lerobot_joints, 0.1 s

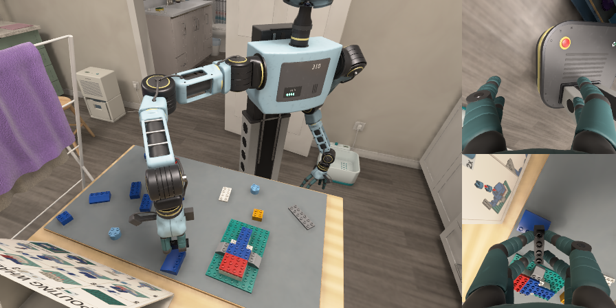R joints 91 81 -101 79 -88 80 7, 441 -544 909, 0 -1 -100, -99 16 0, 9, tips 18 -12 130, 19 13 131, -19 13 131, -19 -13 131. L joints -35 -7 24 70 -154 42 -134, 59 268 469, 0 -17 -98, 0 -98 17, 112, tips 19 66 131, 19 -66 131, -19 -66 131, -19 66 131. Torso joints 699. Base. Camera 828 -550 1499, -73 29 -62, 35 94 3
{"right_j1.pos": 91.0, "right_j2.pos": 80.6, "right_j3.pos": -101.4, "right_j4.pos": 78.8, "right_j5.pos": -88.4, "right_j6.pos": 79.9, "right_j7.pos": 7.1, "right_grip.pos": 8, "right_thumb_x.pos": 18.2, "right_thumb_y.pos": -12.4, "right_thumb_z.pos": 130.5, "right_index_x.pos": 18.6, "right_index_y.pos": 13.3, "right_index_z.pos": 130.6, "right_middle_x.pos": -18.6, "right_middle_y.pos": 12.6, "right_middle_z.pos": 130.8, "right_ring_x.pos": -18.6, "right_ring_y.pos": -13.0, "right_ring_z.pos": 130.6, "left_j1.pos": -34.8, "left_j2.pos": -7.0, "left_j3.pos": 23.7, "left_j4.pos": 69.5, "left_j5.pos": -154.0, "left_j6.pos": 42.2, "left_j7.pos": -134.2, "left_grip.pos": 100, "left_thumb_x.pos": 18.6, "left_thumb_y.pos": 66.1, "left_thumb_z.pos": 131.1, "left_index_x.pos": 18.6, "left_index_y.pos": -66.1, "left_index_z.pos": 131.1, "left_middle_x.pos": -18.6, "left_middle_y.pos": -66.1, "left_middle_z.pos": 131.1, "left_ring_x.pos": -18.6, "left_ring_y.pos": 66.1, "left_ring_z.pos": 131.1, "t1.pos": 699.0, "forward.pos": 0.0, "left.pos": 0.0, "turn_left.pos": 0.0}

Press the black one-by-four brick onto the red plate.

{"right_j1.pos": 92.7, "right_j2.pos": 73.0, "right_j3.pos": -101.3, "right_j4.pos": 82.7, "right_j5.pos": -88.2, "right_j6.pos": 81.5, "right_j7.pos": 37.5, "right_grip.pos": 0, "right_thumb_x.pos": 18.2, "right_thumb_y.pos": 3.7, "right_thumb_z.pos": 123.0, "right_index_x.pos": 18.6, "right_index_y.pos": -11.0, "right_index_z.pos": 118.1, "right_middle_x.pos": -18.6, "right_middle_y.pos": -11.2, "right_middle_z.pos": 117.3, "right_ring_x.pos": -18.6, "right_ring_y.pos": 11.4, "right_ring_z.pos": 117.9, "left_j1.pos": -34.8, "left_j2.pos": -7.0, "left_j3.pos": 23.7, "left_j4.pos": 69.5, "left_j5.pos": -153.9, "left_j6.pos": 42.2, "left_j7.pos": -134.2, "left_grip.pos": 100, "left_thumb_x.pos": 18.6, "left_thumb_y.pos": 66.1, "left_thumb_z.pos": 131.0, "left_index_x.pos": 18.6, "left_index_y.pos": -66.1, "left_index_z.pos": 131.0, "left_middle_x.pos": -18.6, "left_middle_y.pos": -66.1, "left_middle_z.pos": 131.0, "left_ring_x.pos": -18.6, "left_ring_y.pos": 66.1, "left_ring_z.pos": 131.0, "t1.pos": 699.2, "forward.pos": 0.0, "left.pos": 0.0, "turn_left.pos": 0.0}
